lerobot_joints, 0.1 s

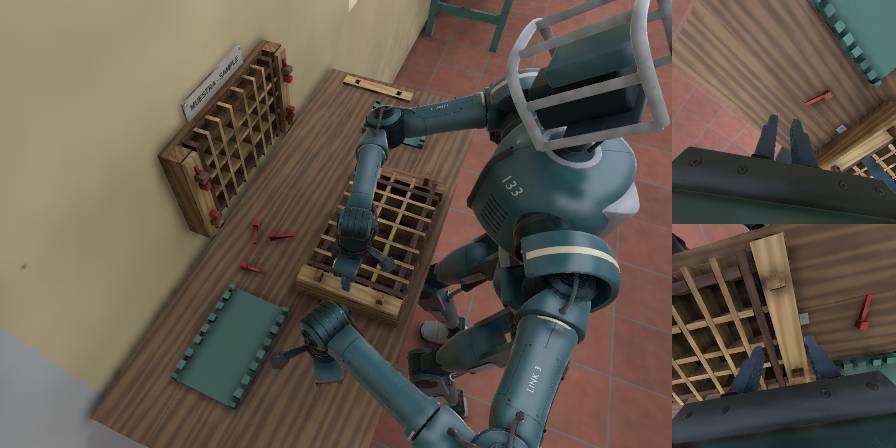R joints 76 -3 -85 84 -104 94 101, 393 105 122, 0 0 -100, 26 97 0, 54. L joints 93 70 -96 109 -90 87 -126, 421 342 171, 0 0 -100, 26 -97 0, 18. Torso joints 413. Base. Camera 377 621 1039, 6 -58 -81, -99 -12 1
{"right_j1.pos": 76.2, "right_j2.pos": -2.9, "right_j3.pos": -85.3, "right_j4.pos": 83.6, "right_j5.pos": -104.4, "right_j6.pos": 93.8, "right_j7.pos": 100.6, "right_grip.pos": 49, "left_j1.pos": 93.3, "left_j2.pos": 69.9, "left_j3.pos": -95.5, "left_j4.pos": 109.0, "left_j5.pos": -89.6, "left_j6.pos": 87.3, "left_j7.pos": -126.1, "left_grip.pos": 16, "t1.pos": 413.3, "forward.pos": 0.0, "left.pos": 0.0, "turn_left.pos": 0.0}

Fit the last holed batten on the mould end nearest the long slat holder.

{"right_j1.pos": 76.1, "right_j2.pos": -2.9, "right_j3.pos": -85.3, "right_j4.pos": 83.4, "right_j5.pos": -104.4, "right_j6.pos": 93.8, "right_j7.pos": 100.5, "right_grip.pos": 49, "left_j1.pos": 93.2, "left_j2.pos": 69.9, "left_j3.pos": -95.5, "left_j4.pos": 108.9, "left_j5.pos": -89.6, "left_j6.pos": 87.2, "left_j7.pos": -126.2, "left_grip.pos": 16, "t1.pos": 413.3, "forward.pos": -5.7, "left.pos": -21.1, "turn_left.pos": -0.2}
